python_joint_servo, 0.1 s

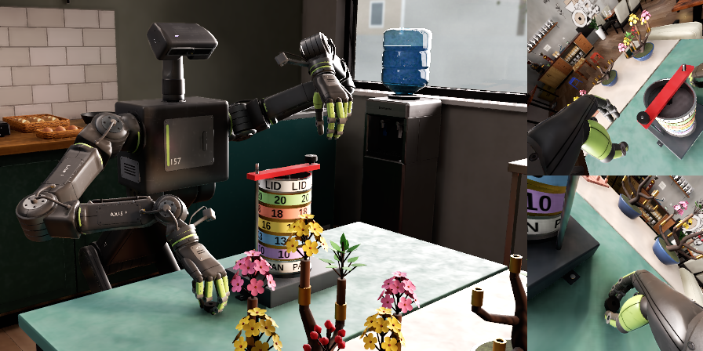R joints 44 52 -55 111 40 -68 43, 500 -219 15, 0 0 -100, 99 16 0, 23, tips 15 28 124, 24 66 126, 6 66 125, -10 40 65, -21 39 58. L joints 120 43 -86 100 92 -82 41, 491 139 363, 0 0 -100, -95 32 0, 46, tips 15 -16 124, 24 -77 125, 6 -77 125, -10 -41 65, -22 -40 58. Torso joints 311. Base. Camera 1531 -946 587, -74 63 -22, 65 76 1
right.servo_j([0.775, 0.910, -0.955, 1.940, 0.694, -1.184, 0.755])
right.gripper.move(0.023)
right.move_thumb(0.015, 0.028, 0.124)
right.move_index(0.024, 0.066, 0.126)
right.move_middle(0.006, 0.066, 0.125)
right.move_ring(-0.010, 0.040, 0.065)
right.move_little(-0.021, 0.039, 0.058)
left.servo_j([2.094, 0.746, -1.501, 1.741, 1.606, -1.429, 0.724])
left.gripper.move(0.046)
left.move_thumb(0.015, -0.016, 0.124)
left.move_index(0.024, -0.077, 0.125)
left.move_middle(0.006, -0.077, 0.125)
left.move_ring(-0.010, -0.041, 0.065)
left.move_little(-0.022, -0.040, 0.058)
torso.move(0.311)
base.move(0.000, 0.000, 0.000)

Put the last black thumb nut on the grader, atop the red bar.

right.gripper.move(0.008)
right.move_thumb(0.016, 0.040, 0.122)
right.move_index(0.023, 0.060, 0.124)
right.move_middle(0.006, 0.061, 0.123)
right.move_ring(-0.010, 0.040, 0.062)
right.move_little(-0.020, 0.040, 0.056)
left.servo_j([2.094, 0.747, -1.502, 1.743, 1.605, -1.430, 0.725])
left.move_little(-0.021, -0.040, 0.059)
